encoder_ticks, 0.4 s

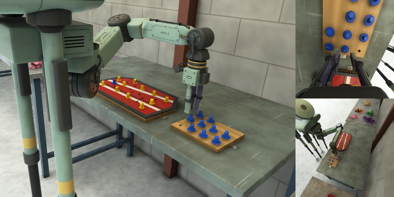R joints -38 108 79 121 -111 -90 -5, 577 -174 72, 0 1 -100, -99 -16 0, 32. Torso joints 619. Base. Camera -132 -711 446, 63 68 -37, 75 -66 6
1619,3277,2943,3428,780,1019,1996,32,619,0,0,2048

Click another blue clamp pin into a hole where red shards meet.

1629,3277,2952,3427,787,1029,1990,32,619,0,0,2048
